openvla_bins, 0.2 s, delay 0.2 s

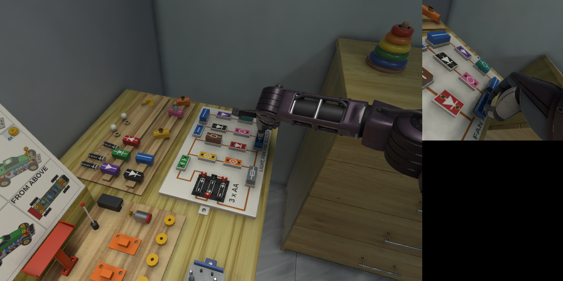R 144 -19 751, -2 72 70, 28 -67 69, 3, tips 13 27 102, 14 50 103, 6 36 61, -8 34 55, -18 33 49. Base. Camera 568, 2 -72 -70

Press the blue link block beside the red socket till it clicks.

127 133 130 128 128 128 42 128 127 128 128 128 128 128 128 128 128 128 128 128 128 128 128 128 128
